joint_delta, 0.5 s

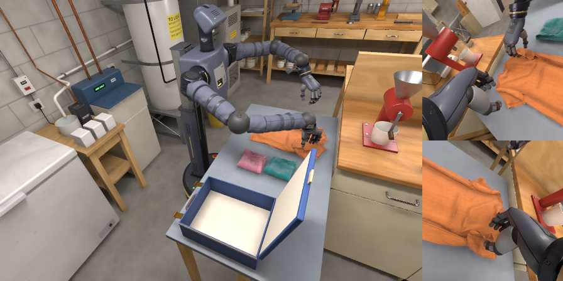R joints 76 26 -87 65 100 -54 -39, 634 -79 72, -1 -5 -100, 34 94 -5, 36, tips 15 22 124, 22 73 126, 4 73 126, -13 73 122, -28 75 109. L joints 84 47 -83 101 74 -59 22, 584 144 192, 0 0 -100, -82 57 0, 39, tips 15 -20 124, 21 -74 125, 4 -74 125, -13 -75 122, -27 -77 109. Torso joints 691. Base. Camera 637 -1046 854, -39 66 -64, 89 45 -9

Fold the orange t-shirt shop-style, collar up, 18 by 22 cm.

R481501504481533518444501t500500500i500499500m500500500r500500500l500499500 L500500500500500500500501t500500500i500500500m500500500r500500500l500500500
